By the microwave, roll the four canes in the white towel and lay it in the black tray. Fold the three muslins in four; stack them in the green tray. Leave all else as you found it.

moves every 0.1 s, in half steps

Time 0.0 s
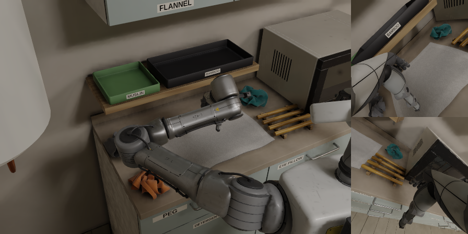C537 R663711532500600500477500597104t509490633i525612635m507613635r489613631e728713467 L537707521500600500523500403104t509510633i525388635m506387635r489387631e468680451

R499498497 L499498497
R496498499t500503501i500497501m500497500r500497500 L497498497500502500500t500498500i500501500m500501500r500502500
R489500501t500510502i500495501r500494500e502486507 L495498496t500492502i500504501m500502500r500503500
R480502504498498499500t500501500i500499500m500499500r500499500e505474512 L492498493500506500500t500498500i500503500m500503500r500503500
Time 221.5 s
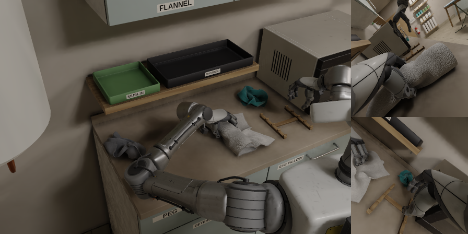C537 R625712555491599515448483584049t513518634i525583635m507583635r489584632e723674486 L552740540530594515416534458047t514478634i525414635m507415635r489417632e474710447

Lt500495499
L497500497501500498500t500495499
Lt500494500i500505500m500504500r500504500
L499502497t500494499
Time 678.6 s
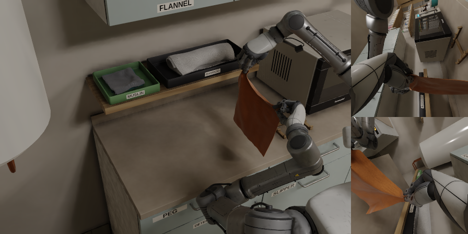C537 R565668546468590531416488448000t518548634i527555636m507553637r488551632e657659492 L587683502448528580431541440000t520445630i526438637m506448633r489454560e532733441

R489528503494510498500t505536479 L495496496482490509500t503474484
R491524501494508498500t505536479 L495498496483492507500t503474484
R492520499496506499500t505536479 L497498497486494506500t503474484
R494518500496506499500t505536479 L497498495487494506500t503474484
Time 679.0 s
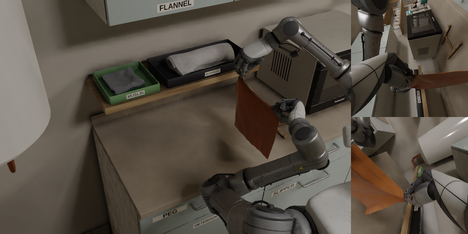C537 R563673547471591529413487453000t518548634i527555636m507553637r488551632e656662492 L586684502442534574433531433000t520445630i526438637m506448633r489454560e535727446

R494514498t505536479 L497498495490494505500t503474484
R496510499497502501500t505536479 Lt503474484
Rt505536479 L499498497497498501500t503474484
R499500497500502500500t505536479 Lt503474484
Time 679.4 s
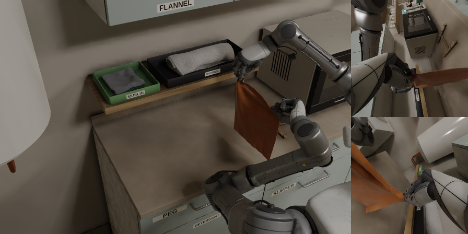C537 R562676548471592528412486455000t518548634i527555636m507552637r488551632e656663492 L586684501439536570434525429000t520445630i526438637m506448633r489454560e537726447

Rt505536479 Lt503474484
Rt505536479 Lt503474484
Rt505536479 Lt503474484
Rt505536479 Lt503474484
Rt505536479 Lt503474484
Rt505536479 Lt503474484
Rt505536479 Lt503474484
Rt505536479 Lt503474484
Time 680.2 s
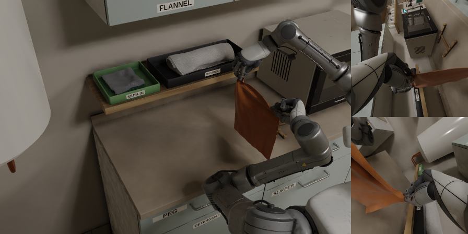C537 R562676548472592528411487455000t518548634i527555636m507552637r488551632e656663492 L585684501438536570434524429000t520445630i526438637m506448633r489454560e537726447

R499502496498500499500t505536479 L499502496500498500500t503474484
R499504496494500498500t505536479 L500504494497496501500t503474484
R497508495491498495500t505536479 L501508492497494501500t503474484
R497510495489498494500t505536479 L501510490497494501500t503474484
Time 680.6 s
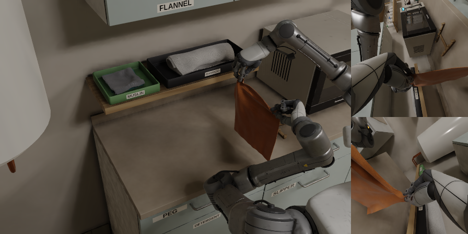C537 R562677547473593525412486455000t518548634i527555636m507552637r488551632e654662492 L585685501436537568436523427000t520445630i526438637m506448633r489454560e538726447

R496514494489498494500t505536479 L502514488497492501500t503474484
R496512494489498494500t505537479 L502514488499492502500t503474484
R496512494489500494500t505537479 L499514489499492502500t503474484
R496510492489500494500t505537479 L499512491497494501500t503474484
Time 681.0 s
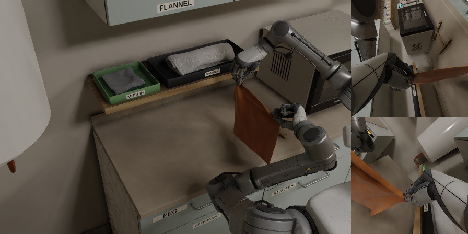C537 R561681546477596516411486456000t518548634i527555636m507552637r488551632e648661491 L585688498432537564440522423000t520445630i526437637m506448633r489454560e540727447

R498508493493500496500t505537479 L501508492497494501500t503474484
R499502496497498497500t505537479 L502504494t503474484
Rt505537479 Lt503474484
R499498496t505537479 Lt503474484
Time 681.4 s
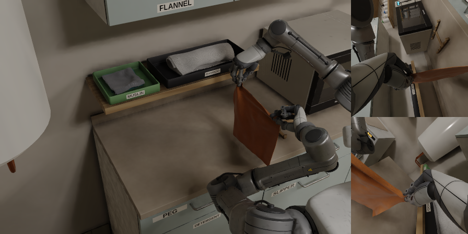C537 R561682546479597513412486455000t518548634i527554636m507552637r488551632e645660490 L585690498431537562441521422000t520445630i526437637m506448633r489454560e541728446

Rt505537479 Lt503474484
Rt505537479 Lt503474484
Rt505537479 Lt503474484
Rt505537479 Lt503474484
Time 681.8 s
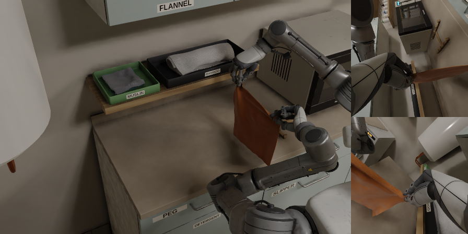C537 R561682546479597513412487455000t518548634i527554636m507552637r488551632e645660490 L585690498431537562441521422000t520445630i526437637m506448633r489454560e541728446

Rt505537479 Lt503474484
R503498497t505537479 L501498496t503474484
R505500497t505537479 L505500497t503474484
R508504501t505537479 L508504501t503474484
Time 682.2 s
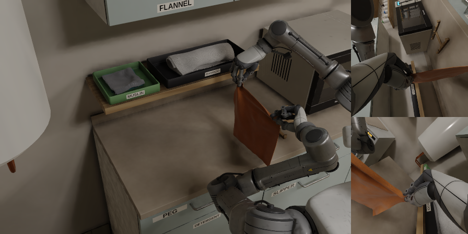C537 R561682546479597513412487455000t518548634i527554636m507552637r488551632e646660490 L586690498431537562441521422000t520445630i526437637m506448633r489454560e541728446

R514506502502502501500t505537479 L513506504500502500500t503474484
R518508504t505537479 L517508505t503474484
R520510504502500501500t505537479 L519510506500502500500t503474484
R519510506t505537479 L519512506500502500500t503474484
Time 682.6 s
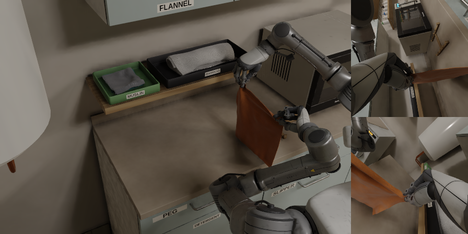C537 R565684548479597514411487455000t518548634i527554636m507552637r488551632e649662491 L589692500431537563440521423000t520445630i526437637m506448633r489454560e542728446

R521512507502500501500t505537479 L519512506499504502500t503474484
R523514507t505537479e512504502 L521514507497504501500t503474484
R525518508501500503500t505537479 L525516508497504501500t503474484
R527518509t505537479 L527518509497506501500t503474484
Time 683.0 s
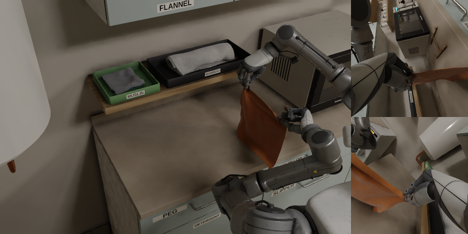C537 R569687550478596515412487455000t518548634i527555636m507552637r488551632e653664492 L593695502432537564438519424000t520445630i526437637m506448633r489454560e544729446

R525518508502500501500t505537479 L525518508497506501500t503474484e500502500
R519514506t505537479 L519516506497504501500t503474484
R513512504t505537479 L513512504t503474484
R510506501t505537479 L508506501500502500500t503474484
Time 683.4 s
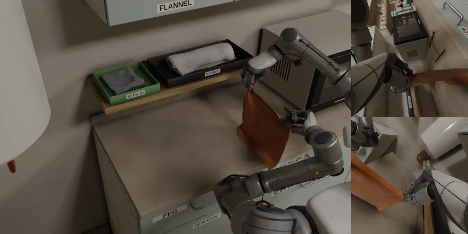C537 R573691553477596516412486455000t518548634i527555636m507552637r488551632e656667492 L598699504434537565436517425000t520445630i526437637m506448633r489454560e545729446

Rt505537479 L503500499500502500500t503474484
Rt505537479 Lt503474484
Rt505537479 Lt503474484
Rt505537479 Lt503474484
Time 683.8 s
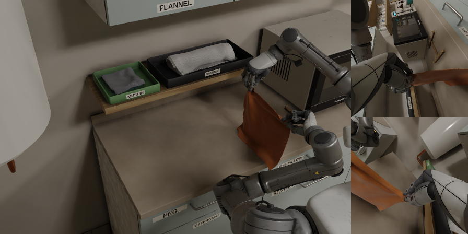C537 R574691553477596516412487455000t518548634i527555636m507552637r488551632e657667492 L598699504434537566436517426000t520445630i526437637m506448633r489454560e545730446

Rt505537479 Lt503474484
Rt505537479 Lt503474484
Rt505537479 Lt503474484
Rt505537479 Lt503474484
Rt505537479 Lt503474484
Rt505537479 Lt503474484
Rt505537479 Lt503474484
Rt505537479 L501500496t503474484
R504500499t505537479 L506500500t503474484
